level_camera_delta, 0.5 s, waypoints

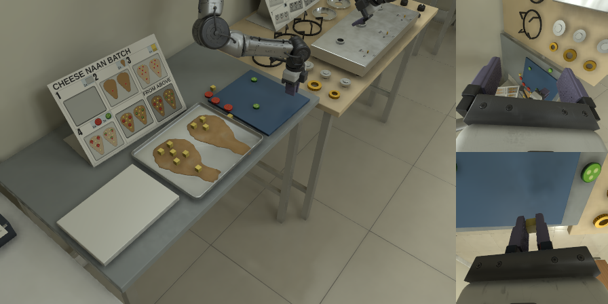R 249 994 1276, 0 100 0, 55 0 84, 16. L 462 774 1474, -54 71 45, 54 71 -46, 94. Base. Camera 1065, 0 72 69, 100 -1 0

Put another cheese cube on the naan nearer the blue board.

R335501397500506500496 L500500500
